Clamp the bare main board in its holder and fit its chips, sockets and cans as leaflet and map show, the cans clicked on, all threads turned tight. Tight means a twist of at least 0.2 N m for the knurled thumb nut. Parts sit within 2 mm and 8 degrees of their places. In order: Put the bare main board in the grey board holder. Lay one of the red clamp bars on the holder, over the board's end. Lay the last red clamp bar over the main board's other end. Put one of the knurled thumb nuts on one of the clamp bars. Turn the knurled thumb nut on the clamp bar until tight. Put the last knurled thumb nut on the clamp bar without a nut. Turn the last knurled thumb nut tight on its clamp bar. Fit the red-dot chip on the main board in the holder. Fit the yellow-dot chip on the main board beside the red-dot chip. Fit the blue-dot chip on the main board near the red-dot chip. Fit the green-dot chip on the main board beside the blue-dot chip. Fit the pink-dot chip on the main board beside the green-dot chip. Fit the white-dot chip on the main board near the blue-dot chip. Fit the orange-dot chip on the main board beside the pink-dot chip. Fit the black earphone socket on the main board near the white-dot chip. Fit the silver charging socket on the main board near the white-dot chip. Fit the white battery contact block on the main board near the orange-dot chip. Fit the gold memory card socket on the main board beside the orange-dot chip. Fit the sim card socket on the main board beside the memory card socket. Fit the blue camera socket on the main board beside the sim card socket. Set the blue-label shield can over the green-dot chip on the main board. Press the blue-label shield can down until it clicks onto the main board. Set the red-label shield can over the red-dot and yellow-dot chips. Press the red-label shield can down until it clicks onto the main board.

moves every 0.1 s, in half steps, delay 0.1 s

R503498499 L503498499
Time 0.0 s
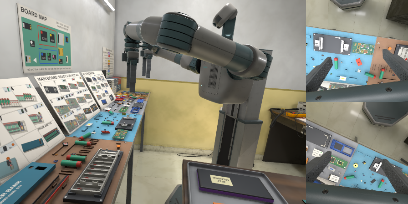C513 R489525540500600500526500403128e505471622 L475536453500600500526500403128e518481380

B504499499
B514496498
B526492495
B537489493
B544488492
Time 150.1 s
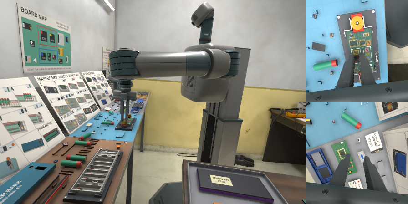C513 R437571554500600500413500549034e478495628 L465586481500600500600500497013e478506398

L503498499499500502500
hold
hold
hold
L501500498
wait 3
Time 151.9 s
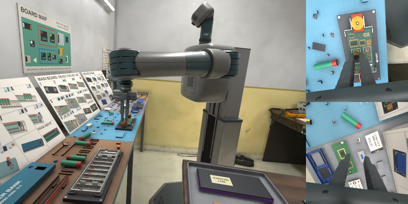C513 R437571554500600500413500549034e478495628 L464586481500600500600500497020e478505398

hold
hold
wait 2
L503490499499500502500
L502478496
L496462491
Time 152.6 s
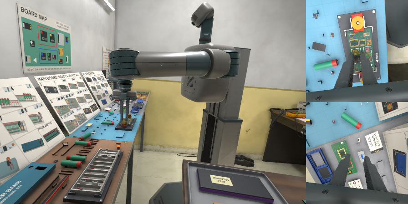C513 R437571554500600500413500549034e478495628 L464586481501600500600499497017e478506398

L484452478501496503500
L463452459501480503500
L442460437500458500528
L420472415500432500500
L403484399500410500500
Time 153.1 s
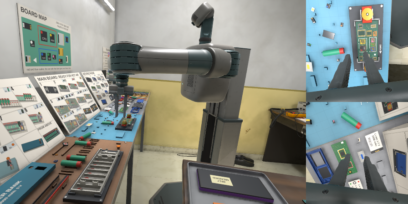C513 R438571554500600500413500549034e478495628 L460579476499600500600501505031e479501394

L393490388500396500500
L387496382500390500500e523496454
L386498380499388502500
L386500380499388502500
L388504381499388502500
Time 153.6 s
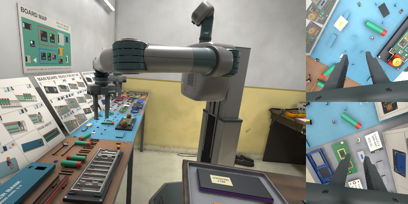C513 R437571554500600500413500549034e478494628 L439576456501600500576499565045e484499384

L390510384499392502500
L406518399499402502500
L426528420499418502500
L453534447499446502500
L473538469498470504500
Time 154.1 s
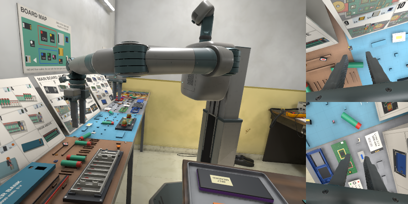C513 R437571554500600500413500549034e478494628 L418580433501600500513500599045e485501382

L489534486
L496526494
L501518498
L501512498500500500500
hold
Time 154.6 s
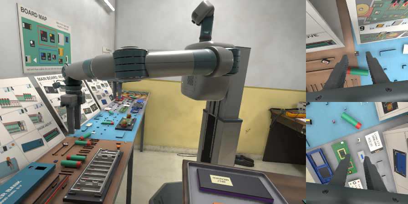C513 R438571554500600500413500549034e478494628 L416586431500600500504500600045e485505382

hold
hold
hold
L503498499500500500473
L503502499
L503508499
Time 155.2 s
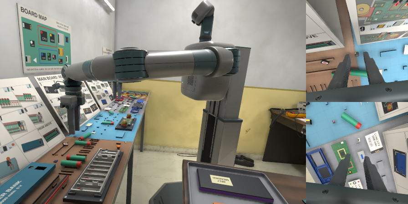C513 R437571554500600500413500549034e478494628 L416586431500600500504500600033e485506383

L503512499
L503514499
L503514499501502503500
L503514499
L503514499
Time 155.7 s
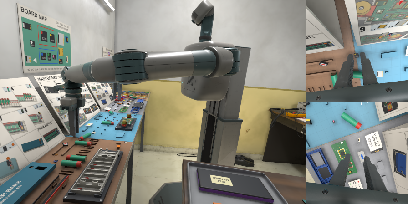C513 R437571554500600500413500549034e478494628 L416589431500600500505500600018e485507383

L501512498500500500500
L501512498
L501510498
hold
L503504499
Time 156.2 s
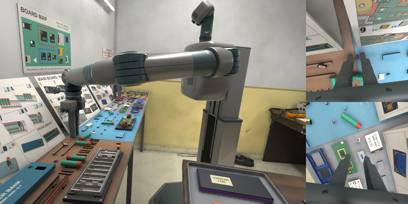C513 R437571554500600500413500549034e478494628 L416592431500600500505500600018e485508383

hold
hold
hold
L503500499500500500482
hold
hold
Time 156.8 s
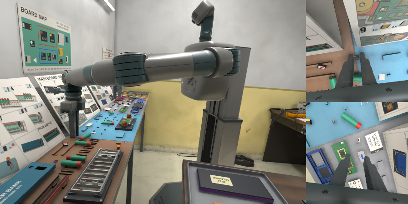C513 R438571554500600500413500549034e478494628 L416592431500600500505500600015e485509383

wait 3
L503494499
L503488499
L503472499
L504456500
L513440509
L525428522
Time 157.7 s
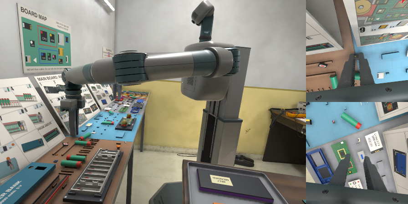C513 R437571554500600500413500549034e478494628 L416590431500600500505500600010e485507383

L546428546
L571442572
L590460592
L604478604
L609488609
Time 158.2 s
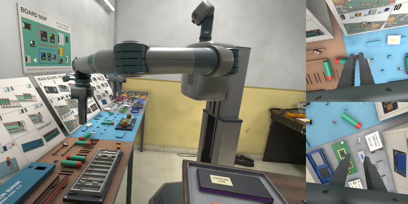C513 R438571554500600500413500549034e478494628 L422578439499600499505501600010e485501381

L611494612501498498500
L611498612
L612498615
L610502614501498498500e474502556
L610506614e471504566
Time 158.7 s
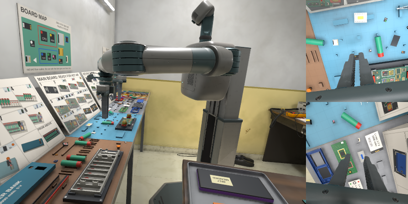C513 R438571554500600500413500549034e478494628 L445576462499600499504501600010e483501387

L602514603e474510565
L585522585e478520561
L563530561e485528546
L540536536
L524534519
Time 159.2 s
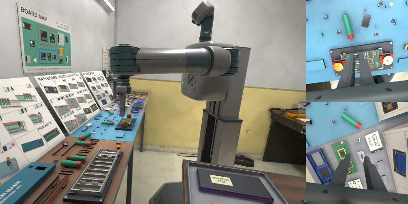C513 R438571554500600500413500549034e478494628 L462579481500600499503501600010e478503399

L510528507
L506520501
L503514499
hold
hold
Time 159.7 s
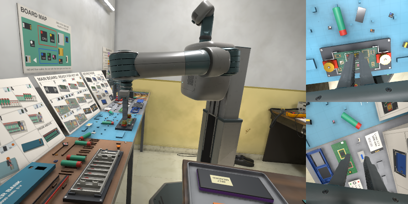C513 R437571554500600500413500549034e478494628 L465585484500600500503500600010e477507401

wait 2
L503500499
L501502498502498501500
L501504498
L501504498
hold
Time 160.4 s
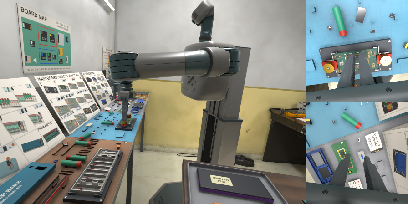C513 R437571554500600500413500549034e478494628 L465586484500600500503500600010e478508401

hold
hold
hold
L503498499500500500510
L503498499500500500504
hold
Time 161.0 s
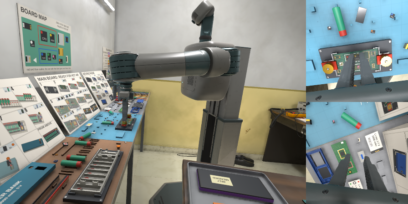C513 R437571554500600500413500549034e478494628 L465586484500600500502500600020e478508400

hold
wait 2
L503490499
L504478497
L503458495
R502498496500500500510 L499440488
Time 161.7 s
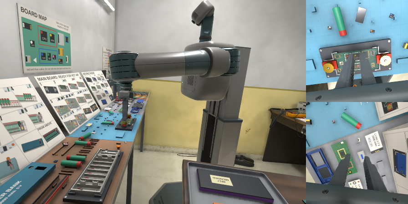C513 R437571554500600500413500549034e478494628 L465586484500600500503500600014e478507401

R505498487501500498500 L494430468
R505500471 L488426440500500500536
R507504450 L480440402
R509506428 L474458370500498500500
R513510403500498500500 L468476350
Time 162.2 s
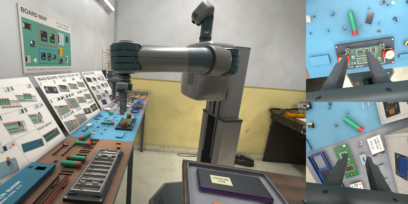C513 R438572551501600500413501549044e476494626 L463574477500600500503500600047e480500393

R516512385 L467488340
R518514370e420506401 L468496338498498499500e570488383
R518516366 L466498337
R519520364 L466498337498496499500
R517528369 L466498337
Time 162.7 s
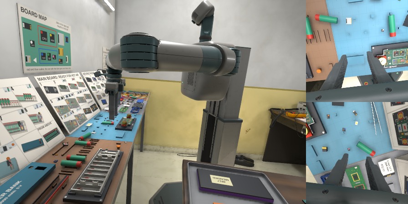C513 R441575527501600500412501548044e463495610 L456571444500600500501500600050e492497370

R516536389 L467498335
R514542415 L467498335499498502500
R509542446 L466498337499498502500
R505538471 L466498337499496502500
R504530488 L465498339e558494451
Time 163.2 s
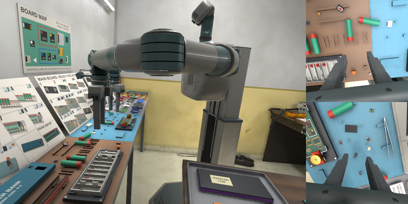C513 R443582509501600500412500548044e453500592 L449571413500600500499500600050e508497354

R502522496e497510492 L466498337
R502516501 L465498339
L466496337499496502500
L465498339
L465498339
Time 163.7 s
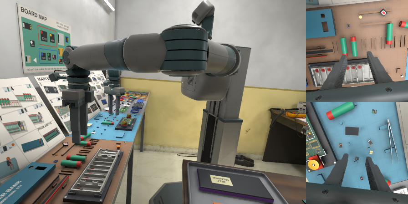C513 R443586508501600500412501548044e453502591 L442571381500600501497499600050e518496345

R502500501 L465498339497498501500
L466498342497498501500
L469498357497496501500
L475498377
L480496407
